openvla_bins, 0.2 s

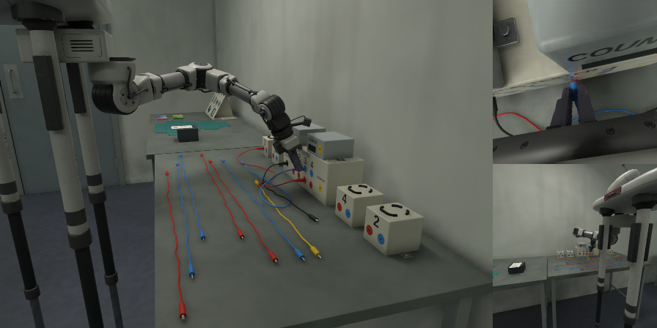R 175 9 1126, 42 83 36, 25 28 -93, 10. Base. Camera 1239, -1 -96 -29

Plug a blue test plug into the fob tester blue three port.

133 128 129 128 128 128 1 128 128 128
